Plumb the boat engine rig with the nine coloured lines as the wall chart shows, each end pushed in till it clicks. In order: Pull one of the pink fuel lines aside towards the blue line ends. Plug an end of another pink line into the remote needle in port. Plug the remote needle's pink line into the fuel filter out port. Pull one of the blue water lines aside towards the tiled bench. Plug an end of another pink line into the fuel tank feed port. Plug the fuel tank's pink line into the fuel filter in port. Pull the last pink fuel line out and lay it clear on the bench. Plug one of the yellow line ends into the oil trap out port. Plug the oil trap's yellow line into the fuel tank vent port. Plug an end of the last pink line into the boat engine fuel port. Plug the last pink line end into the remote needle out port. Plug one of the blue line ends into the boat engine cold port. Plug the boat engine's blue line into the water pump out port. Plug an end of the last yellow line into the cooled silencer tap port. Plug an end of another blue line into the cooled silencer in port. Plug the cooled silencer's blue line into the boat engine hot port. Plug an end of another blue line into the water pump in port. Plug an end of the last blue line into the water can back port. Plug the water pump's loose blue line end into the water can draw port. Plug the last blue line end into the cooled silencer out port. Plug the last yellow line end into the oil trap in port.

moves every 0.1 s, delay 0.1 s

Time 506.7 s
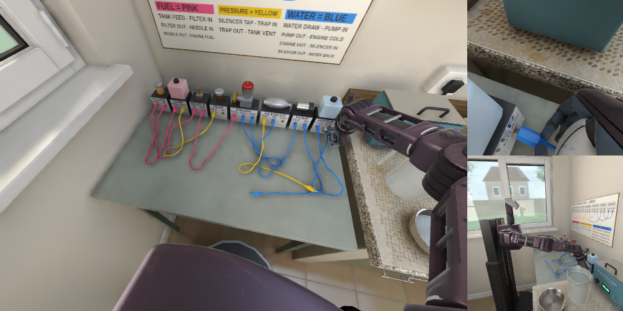C556 R591625362464577552582553477002t515527591i516546592m506537559r492534553l482533548e590556281 E523556

R497502501t500507497i501494496r500500498
Rt501504498i501496498m500500497r500500498l500500498
Rt501506498i501494498r500500498
Rt501508497i501493497m500500498r500500498l500501498
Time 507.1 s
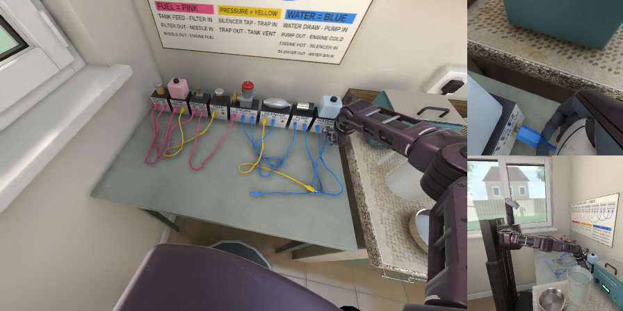C556 R591626362465577552582553477000t514529590i516545591m506537556r492534550l482533546e590557281 E523556

Rt502509496i502492496m500500498r500500498
Rt502511495i502491495m500500498l500501498
R499498501t502512494i502490494m500501498r499501498
R499496503i502489494l500501499
